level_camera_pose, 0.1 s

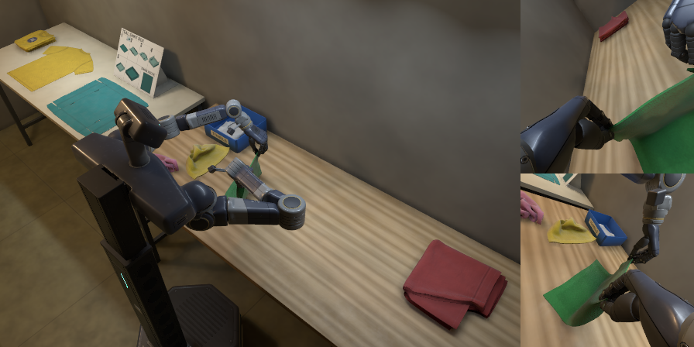R -165 1343 1325, -4 100 2, 13 -1 99, 0, tips 17 46 123, 25 59 128, 6 43 123, -13 47 122, -28 49 110. L -91 1344 1523, -5 100 2, -93 -5 36, 0, tips 14 -41 125, 20 -52 126, 4 -53 125, -12 -47 122, -28 -49 109. Base. Camera 2305, -4 69 72, 100 6 0
R459836581496600502513499599000t500500500i500500500m500500500r500500500l500500500 L477836631495600502407495536000t500500500i500500500m500500500r500500500l500500500 B500500500

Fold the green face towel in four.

R462839580496600502513499599000t503526485i494474489m499497498r500501500l500501500 L481839630495600502407495536001t505467483i499519491m501510495l501499500
